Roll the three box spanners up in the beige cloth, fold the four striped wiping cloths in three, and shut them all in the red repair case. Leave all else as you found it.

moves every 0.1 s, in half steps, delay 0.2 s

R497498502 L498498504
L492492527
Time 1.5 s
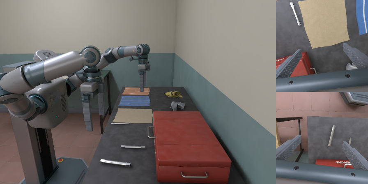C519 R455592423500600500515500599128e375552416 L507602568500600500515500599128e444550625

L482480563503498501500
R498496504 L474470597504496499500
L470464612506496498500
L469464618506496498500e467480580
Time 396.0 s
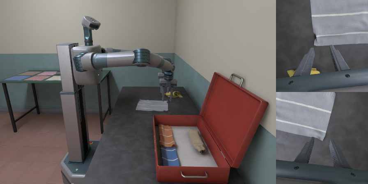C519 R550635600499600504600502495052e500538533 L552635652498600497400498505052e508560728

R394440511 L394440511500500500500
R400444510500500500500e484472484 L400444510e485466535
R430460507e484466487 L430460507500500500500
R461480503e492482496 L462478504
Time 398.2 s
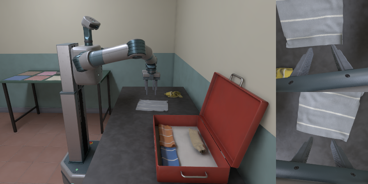C519 R523627603500600503600500493055e495529526 L521636656500600497401500510057e502563740

R479538505 L470562501
R479536505500506500500 L478548500500502500500
R479536505 L482542502e498520497
R479538505500504500500 L482534502e497516499
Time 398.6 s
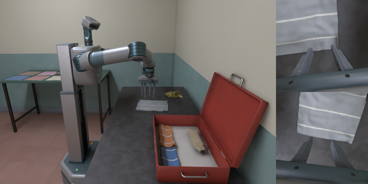C519 R519634604500600503599500490055e497533527 L514649656500600497401500513057e501571741

R479538505500504500500 L482524502
R483532504e509518513 L479518502
R488526501 L478514503
R493522500 L478514503
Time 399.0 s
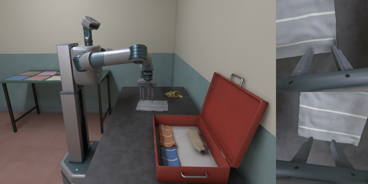C519 R516640605500600503599500487055e498537528 L511655657500600497401500514057e501573741

R494522499 L481514503
R496522501 L487510502
R494522499 L493502500
R494522499 L506492498
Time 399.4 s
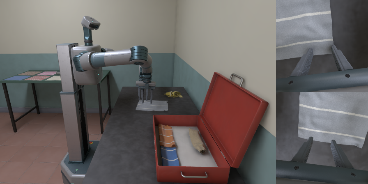C519 R515645605500600503599500487055e499539529 L508658657500600497401500514057e500575742

R494522499 L515482497500500500497
R493520500 L524476496500500500490
R496520501 L530474494
R496520501 L549478491500500500510
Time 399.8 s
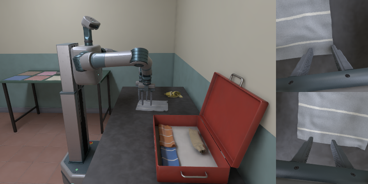C519 R514649605500600503599500487055e499542529 L509656657500600497401500514046e500574742

R496522501 L564484491
L553492493
hold
R497500499499500498500
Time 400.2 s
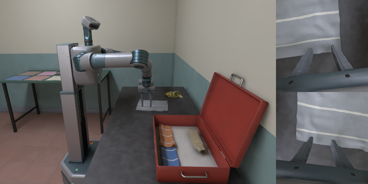C519 R514653605500600503599500487055e500544530 L518653656499600497401500514057e502572739

L500496500
hold
L500498500
hold
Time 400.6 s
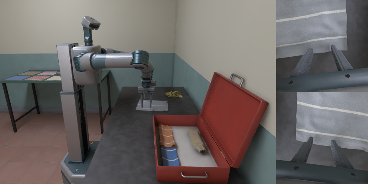C519 R514653605501600503599500487055e500544530 L520653656499600497401500514057e502572739

hold
hold
hold
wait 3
R500498500
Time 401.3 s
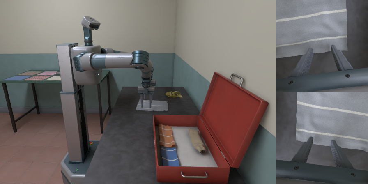C519 R514653605501600503599500487055e500544530 L521653656499600497401500514057e502572739

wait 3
R497506499 L497506499
R497514499 L499512498
R497520499 L499518498
R499520498 L500520500
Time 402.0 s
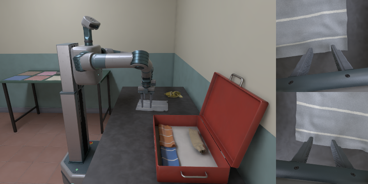C519 R514654605501600503599500487055e500545530 L520654656500600497401500514057e502572739

R499520498e503512505 L498520501
R497518499 L498518501
R497512499 L497512499
hold
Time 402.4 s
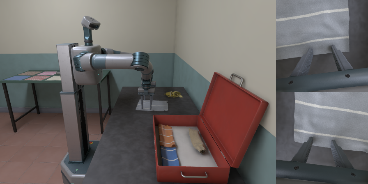C519 R514657605500600503599500487055e501547531 L521657655499600497401500514057e502574739

R499504498500500500493 L497504499500500500492
hold
hold
hold
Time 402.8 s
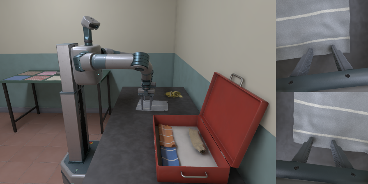C519 R514658605500600503599500487049e501547531 L521658655500600497401500514049e502575738

R499504498500500500495 L500504500500500500495
hold
R499504498500500500493 L498502501500500500494
hold
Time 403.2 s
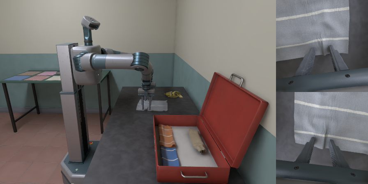C519 R514658605500600502599500487044e501547531 L521658655500600497401500514044e502575738

R499504498500500500495 L498504501500500500494
hold
R499504498500500500494 L497504499500500500494
hold
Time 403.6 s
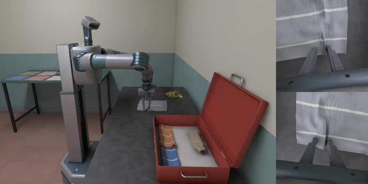C519 R514658605500600502599500487033e501547531 L521658655500600497401500514033e502575738

R499504498500500500494 L497502499500500500494
hold
R497504499502500499494 L498504501500500500494
hold
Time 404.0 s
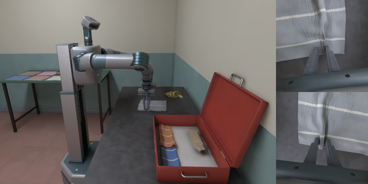C519 R514658605500600502599500487021e501547532 L521658655500600497401500514021e502575738

hold
hold
R499504498500502500494 L498504501500500500494
hold
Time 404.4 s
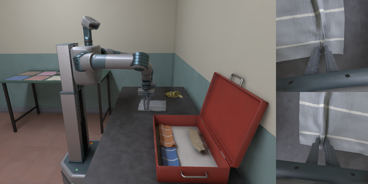C519 R514658605501600503599500487015e501547531 L521658655500600497401500514016e502575738

R499504498500500500494
R499504498500500500494
R499504498500500500497 L498504501500500500497
hold
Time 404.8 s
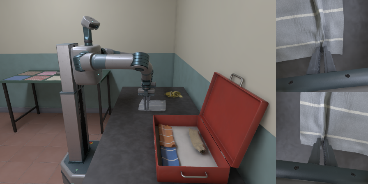C519 R514658605501600503599500487010e501547531 L521658655500600497401500514005e502575738

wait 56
R499494498 L500494500
R501484497 L500484500
R502474499 L503474501
R503466498 L503466501500500500495
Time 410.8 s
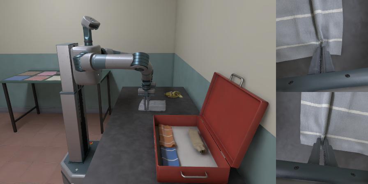C519 R514658605501600503599500487010e501547531 L521657655500600497401500514004e502574738

R506452498 L506452498500498500500
R512438497500498500500 L509438496e508462497
R517426496 L514424495e510452493
R518422495 L514420495500498500500
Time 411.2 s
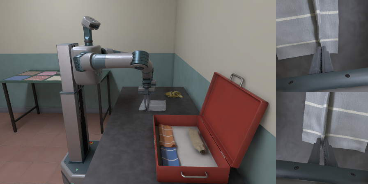C519 R515652605501600503599500486010e499542529 L522652655500600497401500513003e502570739

R520420494500498500500e487450492 L514420495
R520420494 L514420495500496500500
R522416493498496501500 L517416493
R525410490498496501500 L519412489501496502500
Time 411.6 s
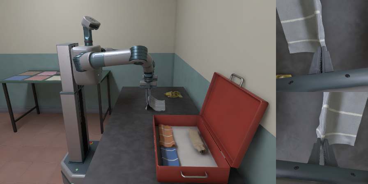C519 R519639604501600503599500488010e497534527 L525639655500600497401500512003e504562738

R528408488500496500500 L521408488501496502500
R529406485500496500500 L522406485500496500500
R529406485500496500500e483458492 L522406485500496500500
R527406486500496500500e483458497 L522406485502496499500
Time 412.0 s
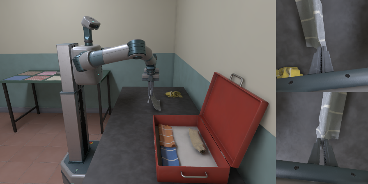C519 R523624602500600503599500490010e494526525 L528624653499600497400500510003e505553736

R527410489500496500500e486460500 L519410489502496499500
R525414490500496500500 L519414492
R523418491 L517418493500496500500
R522418493500498500500 L517418493
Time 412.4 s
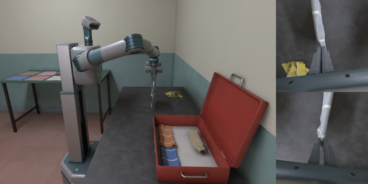C519 R529608600500600503600500492010e491519524 L532608651500600498400500508003e506545733

R521418495500498500500 L517418493
R520422494500496500500 L515422494500498500500
R512446497 L509444496
R506470498
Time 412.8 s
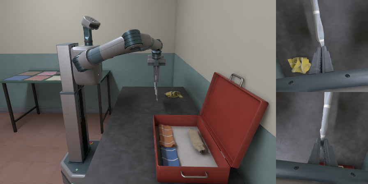C519 R533594599500600503600500494010e489514525 L536594650499600497400500506003e506538730

R500490500 L500490500
hold
hold
hold
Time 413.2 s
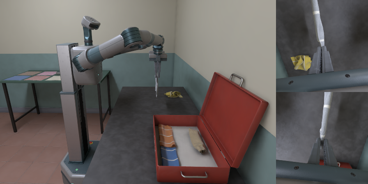C519 R534589598500600503600500495010e489513525 L537589649499600497400500506003e506536729

hold
hold
hold
hold
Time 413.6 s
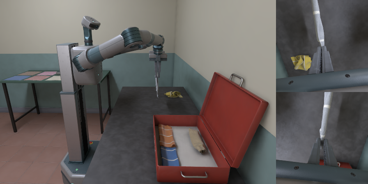C519 R534589598500600503600500495010e489513525 L537589649500600497400500506003e506536729

hold
hold
hold
hold
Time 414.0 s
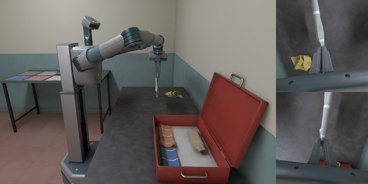C519 R534589598500600503600500495010e489513525 L537589649500600497400500505003e506536729

hold
hold
B500499500
B500495500
B499489500
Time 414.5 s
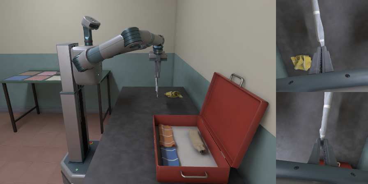C519 R534589598500600503600500495010e489513525 L537589650500600497400500505003e506536729

B498482500
B497475500
B497469500
B496463500
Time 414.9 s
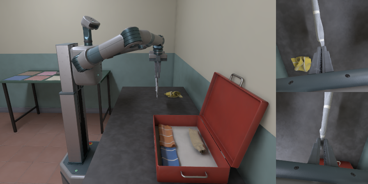C519 R534589594500600503600500495010e487513518 L536589645499600497400500505003e505536722

B495457500
B495452500
B495447500
B494442499
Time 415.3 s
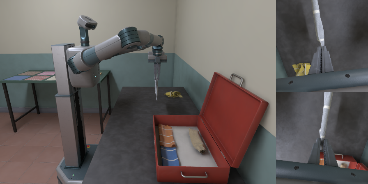C519 R531589577500600503600500495010e485513500 L533589628499600497400500505003e502536705

B493438499
B493435500
B493432500
B493429500
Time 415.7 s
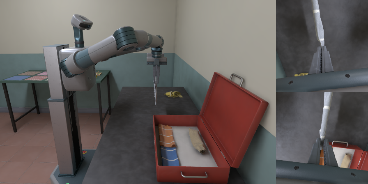C519 R527589552500600503600500495010e481513475 L530589603499600497400500506003e498536679

B493427500
B492426500
B492426499
B492426499
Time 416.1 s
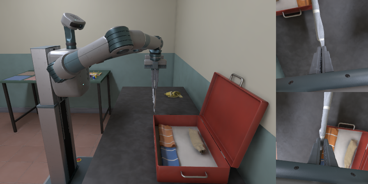C519 R522589521500600503600500495010e476513444 L525589573500600497400500506003e493536648

B493427500
B493428500
B493430500
B493432499
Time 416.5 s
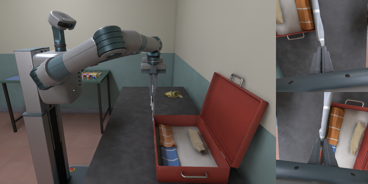C519 R517589490500600503600500495010e471513413 L520589541500600498400500506003e489536617

B493435499
B493438500
B494443500
B495448500
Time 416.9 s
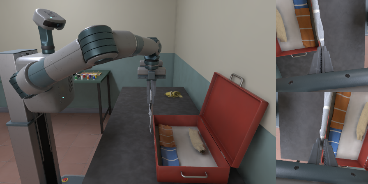C519 R513589461500600503600500495010e466513385 L516589512500600498400500506003e484536589

B495453500
B495458500
B496464500
B497470500
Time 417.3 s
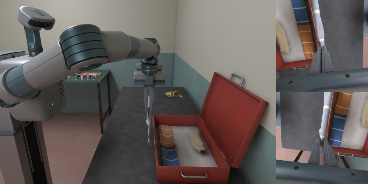C519 R509589437500600503600500495010e463513365 L512589489499600498400500506003e481536569

B498476500
B498483500
B499490500
hold
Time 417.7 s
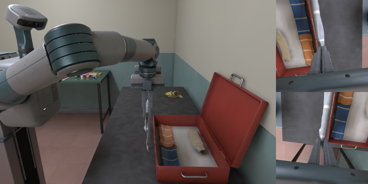C519 R507589427500600503600500495010e461513354 L510589478500600498400500506003e480536558

hold
hold
hold
hold
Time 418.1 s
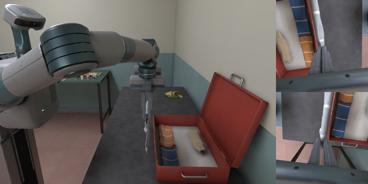C519 R507589426500600503600500495010e461513353 L510589477500600497400500506003e479536557

hold
hold
hold
hold
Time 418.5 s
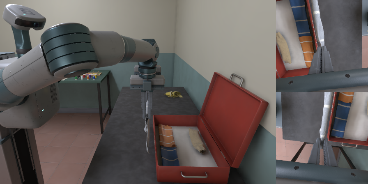C519 R507589426500600503600500495010e461513353 L510589477500600497400500506003e479536557

R525496490 L525498490
R551496480 L551496480
R575496471 L572496471500498500500
R581498469499498498500 L578496469
R576500477 L575500478501498497500
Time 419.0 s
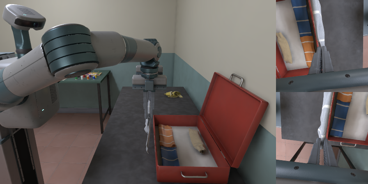C519 R514589424499600503600501495010e463515354 L517589475499600497400499506003e481536552

R570502486 L569502487
R566504494 L565504497
R565506497 L565506497
R565508497e528520549 L567508498
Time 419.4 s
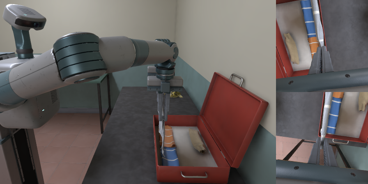C519 R527589421499600503600501496010e467518359 L530589472499600498400499505003e484536544

R564510498 L564510495
R551520497 L551520497
R538528499 L537530497
R528538498 L526538499
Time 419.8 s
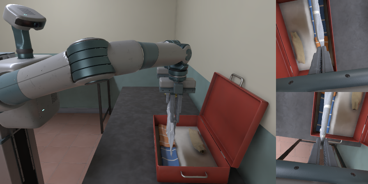C519 R537591421499600503600501496010e471521366 L540591472499600497400499505003e485537536

R523540499 L523540499
R523542499 L522542500
R522542500 L522542500
R514540500 L516540499
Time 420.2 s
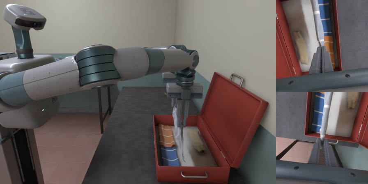C519 R543597420500600503600500496010e473526369 L545597471500600498400500505003e486541534

R507538500 L507536500
R502538499 L500534500
R500536500 L498532501
R498536501 L500532500
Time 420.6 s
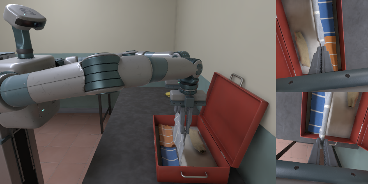C519 R546605420500600502600500496010e475531371 L548605471500600498400500505003e487545532

R500536500 L500534500
R507534500501500497500 L507534500499500498500
R514532500499500496500 L514532500499500496500
R519530499501500494500 L521530498498500494500
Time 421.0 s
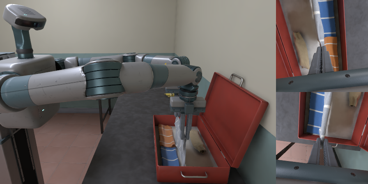C519 R546611420500600502600500496010e476534371 L548611471500600498400500505003e487549532

R522530500500500493500 L522530500500500493500
R528534498500500490500 L526534499499500491500
R529538497499500488500 L529538500500500490500
R532542498499500488500 L532540498499500488500
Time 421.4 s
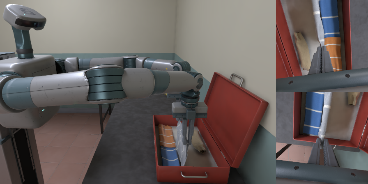C519 R550617420503600503600497496010e477538372 L552616471503600497400503505003e488552531

R533540499499500488500 L535540498499500488500
R535540498498500487500 L535540498498500487500
R535540498498500487500 L535540498498498487500
R535538498498500487500 L535538498500498486500
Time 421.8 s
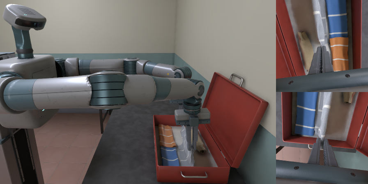C519 R556624420509600503599491496010e478543374 L558623471509600497401509505003e488556529

R535538498499500488500 L535536498500500486500
R530534499501500487500 L530534499500500486500
R528528498500500486500 L529530500498500487500
R526526499500500486500 L526526499499500488500
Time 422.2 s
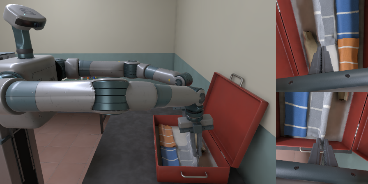C519 R563632419517599502598483496010e479548376 L565631470517598497402517505003e488559527

R523522499498500487500e507518517 L523522499499500488500
R516516499 L514516500
hold
hold
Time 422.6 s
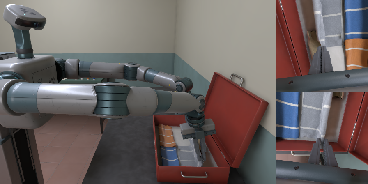C519 R567636419523597502597477496010e479550377 L570635470523597497403523504003e488562526

hold
hold
hold
hold
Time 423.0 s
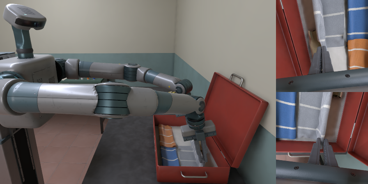C519 R568637419524597501597476496010e479550377 L570636470524597496403524505003e488562526

hold
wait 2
R501500502501500497500 L503502501499500496500
R506504501501500494500 L508506502500500493500
R507508500500500493500 L513510501499500491500
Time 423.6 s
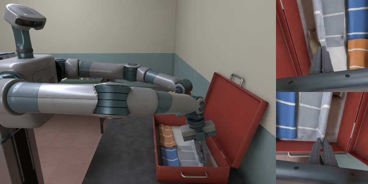C519 R568637419525597502597475496010e479550377 L570636470524597496403524504003e488562527

R507510500499500491500 L513510501499500491500
R496514501499500491500 L503516501499500491500
R484520501500500493500 L488520501500500493500
R472520502501500494500 L475522502
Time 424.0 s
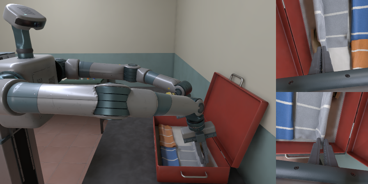C519 R569639419529596501596471496010e479551376 L573638470529596496404529504003e488564527

R468520502501500497500 L471522503
R467518501 L468520502
R467518501 L468520502
R468518502 L468518502
